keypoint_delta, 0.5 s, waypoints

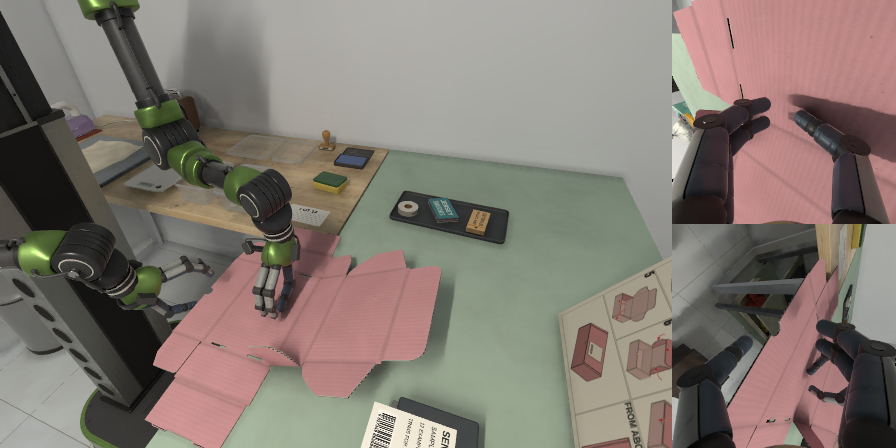R -324 560 541, 64 57 51, 44 -82 36, 70, tips 0 -44 145, 12 43 146, -12 43 146. L -146 560 481, -13 82 -55, 35 56 75, 25, tips 0 20 144, 12 -23 146, -12 -23 146. Base. Camera 588, -3 59 80, 100 4 0

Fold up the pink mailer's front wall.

R534498517505492506496510498t500508500i500494500m500494500 L499503500506508509496492489t500514503i500500500m500500500 B500500500
